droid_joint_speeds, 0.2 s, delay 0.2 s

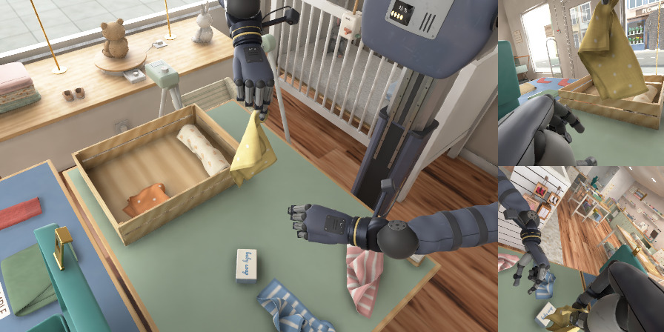R joints 60 55 -65 122 75 -50 1, 465 -90 1155, 10 18 -98, 46 86 21, 0, tips 14 38 125, 17 51 125, 6 45 63, -10 43 56, -22 42 51. L joints 16 37 -44 90 108 -35 -45, 454 59 944, -12 -64 -76, -70 60 -39, 21, tips 15 -21 124, 15 -72 125, 6 -43 74, -10 -40 66, -22 -39 60. Torso joints 877. Base. Camera 872 328 1604, -46 -51 -72, -76 65 3

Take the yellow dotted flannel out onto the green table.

[0.06, -0.06, 0.01, -0.23, 0.62, -0.14, -0.81, 1.00, 0.000, 0.000, 0.000, 0.000, 0.000, 0.000, 0.000, 0.000, 0.000, 0.000, 0.000, 0.000, 0.000, 0.000, 0.000, 0.02, -0.10, -0.04, -0.05, 0.02, 0.20, 0.42, 0.78, 0.000, 0.000, 0.000, 0.000, 0.000, 0.000, 0.000, 0.000, 0.000, 0.000, 0.000, 0.000, 0.000, 0.000, 0.000, 0.002, 0.000, 0.000, 0.00]
